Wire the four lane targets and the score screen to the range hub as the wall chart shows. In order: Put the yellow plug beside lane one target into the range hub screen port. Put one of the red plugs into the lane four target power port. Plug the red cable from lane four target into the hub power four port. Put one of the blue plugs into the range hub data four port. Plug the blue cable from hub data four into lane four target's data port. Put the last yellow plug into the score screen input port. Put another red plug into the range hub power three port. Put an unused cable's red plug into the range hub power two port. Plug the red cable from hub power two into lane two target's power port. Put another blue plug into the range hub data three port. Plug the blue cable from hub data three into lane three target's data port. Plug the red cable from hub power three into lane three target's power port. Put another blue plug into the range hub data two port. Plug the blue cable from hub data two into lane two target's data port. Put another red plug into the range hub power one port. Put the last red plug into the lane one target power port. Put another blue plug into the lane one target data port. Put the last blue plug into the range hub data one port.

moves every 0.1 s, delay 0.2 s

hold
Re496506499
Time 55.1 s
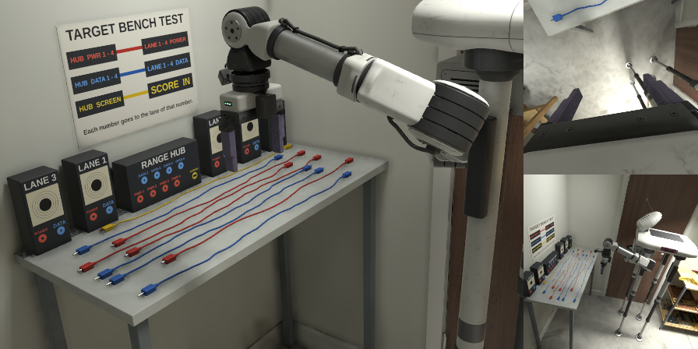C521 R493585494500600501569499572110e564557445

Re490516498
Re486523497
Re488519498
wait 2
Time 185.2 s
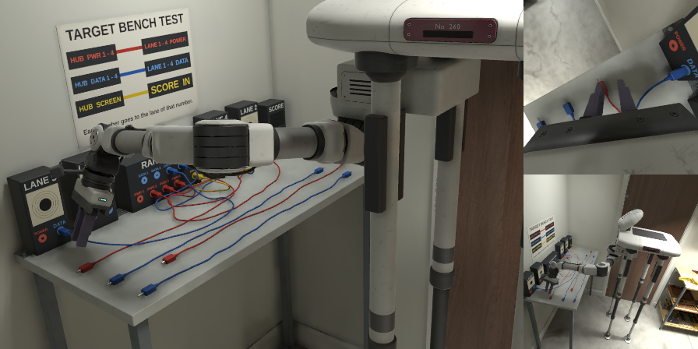C521 R393638527464590474441500580025e479573480

R505510493500487500500
R503506495500491500500
R503504497500494500500
hold
hold
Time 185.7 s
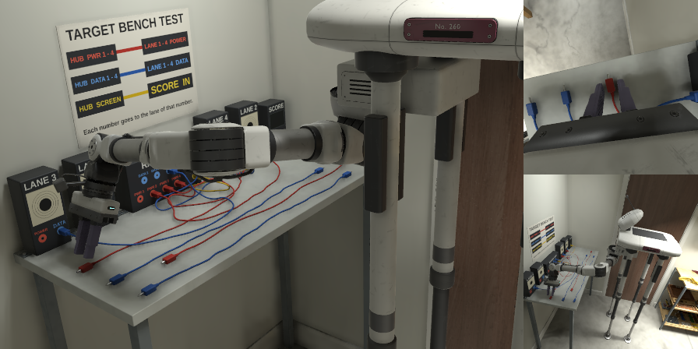C521 R395643523473590466422500562025e477575482

hold
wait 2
R499507499
R498515499500501500500
R499518499
R500515500500501500475e498503502
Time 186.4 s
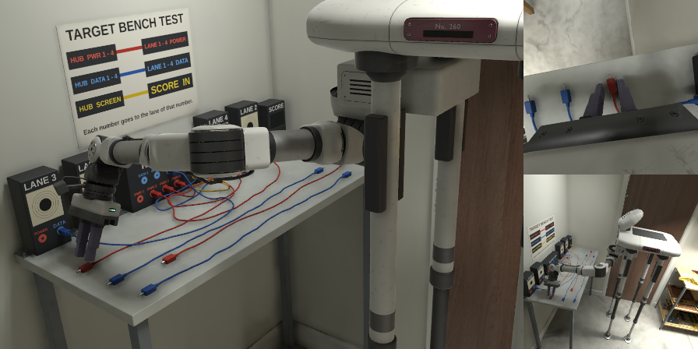C521 R396645522473590465420500561025e477575482

R500508500e499501501
hold
R500501500
hold
hold
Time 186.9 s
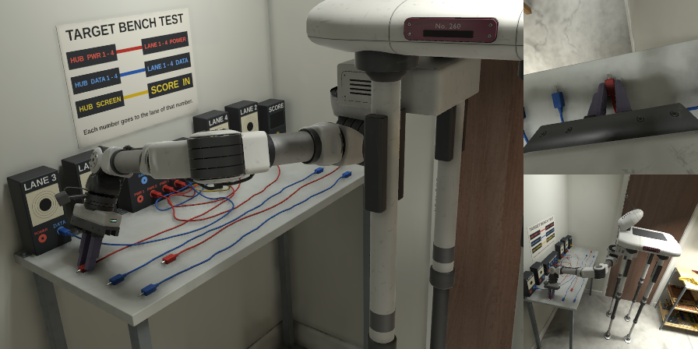C521 R395650522473590466421500562015e477578482

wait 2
R499493500500503500500
R498485501500507500500
R496481502500513500500
R495482503500517500500
R495484504500520500500e509491491
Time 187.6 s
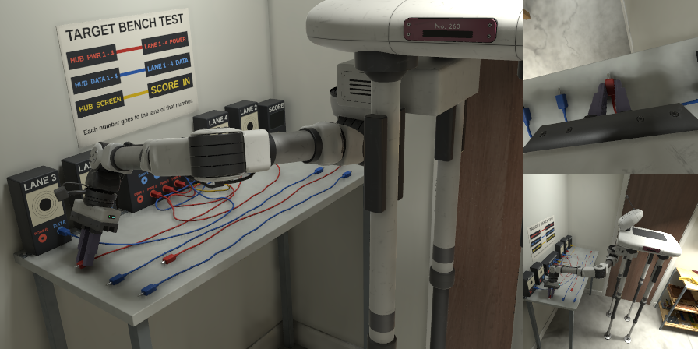C521 R395647522471590467425500566015e477577481

R495484504500521500500e509491491
R495484505500521500500e509492491
R494486504500521500500
R493488505500521500500
R492490505500521500500
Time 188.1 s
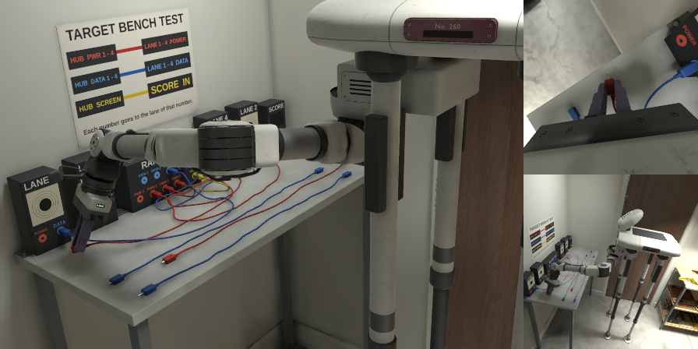C521 R392638524461590479452500588015e482573477

R492494507500521500500
R490498508500521500500e502503497
R489502508500520500500e499507499
R487504508500520500500e498509500
R487506509500521500500
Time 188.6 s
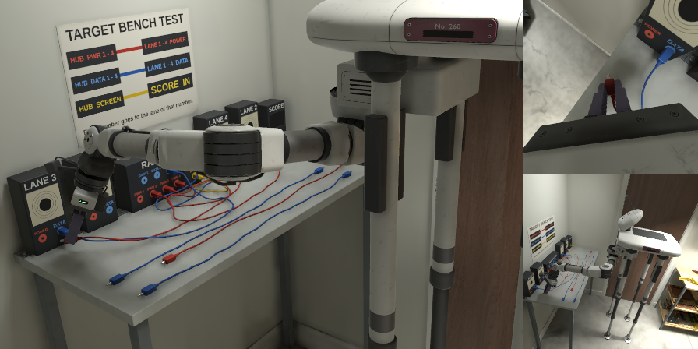C521 R388635527456590494487500599015e484574474

R487506509500521500500
R487506509500521500500
R487506509500521500500
R487507509500521500500
R488507509500521500500
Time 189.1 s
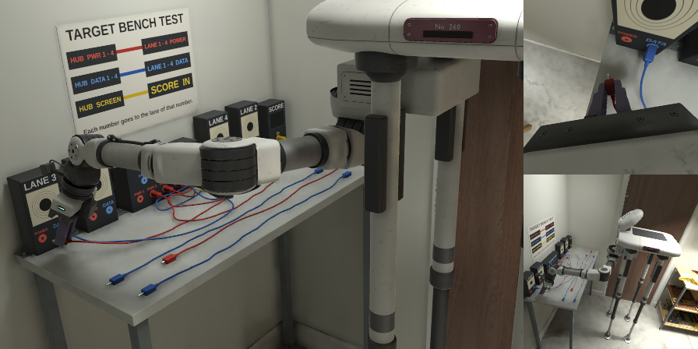C521 R381638532457590510523500597015e482580475

R488506508500520501500e493512508
R489506508500519501500e493510509
R491505506500516500500
R493504506500513500500
R495502503500509500500
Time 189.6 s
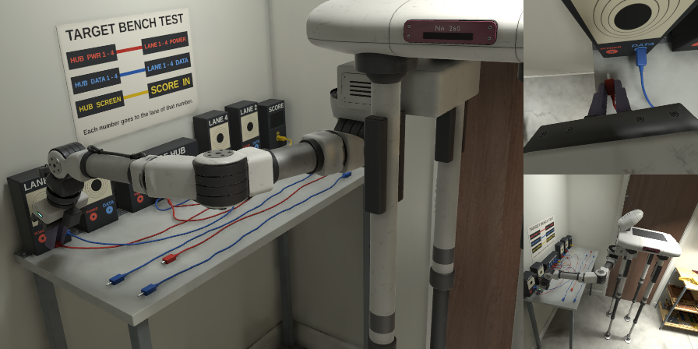C521 R375641536463590524555500584015e478587479

R497502502500506500500
hold
hold
hold
hold
